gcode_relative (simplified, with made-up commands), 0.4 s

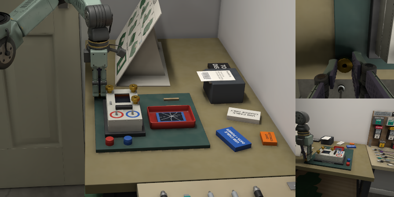R 507 -195 45, 0 0 -100, -40 -92 0, 23. Camera -84 -1502 767, 45 76 -47, 87 -50 2

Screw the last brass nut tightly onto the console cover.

G91 G1 X0.0 Y0.2 Z7.9 A0.0 B0.0 C0.0 S0.3
